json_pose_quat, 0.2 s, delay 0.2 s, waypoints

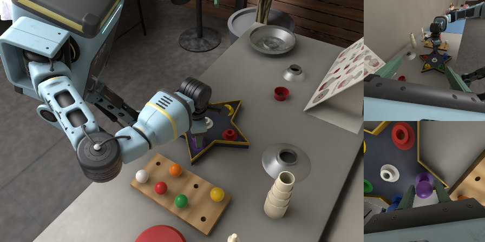R 478 -225 66, 0 1 -100, 32 -95 -1, 48. L 541 197 329, 8 -93 -35, -95 4 -32, 110. Base. Camera 603 -795 838, -19 62 -76, 98 20 -8
{"right": {"position": [0.478, -0.225, 0.066], "rotation": [0.003, -0.987, -0.160, 0.001], "gripper": 0.048}, "left": {"position": [0.541, 0.197, 0.329], "rotation": [0.309, 0.501, -0.650, 0.481], "gripper": 0.110}, "base": [0.000, 0.000, 0.000]}

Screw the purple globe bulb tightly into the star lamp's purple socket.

{"right": {"rotation": [0.003, -0.983, -0.182, 0.001], "gripper": 0.033}, "base": [-0.001, 0.000, 0.000]}
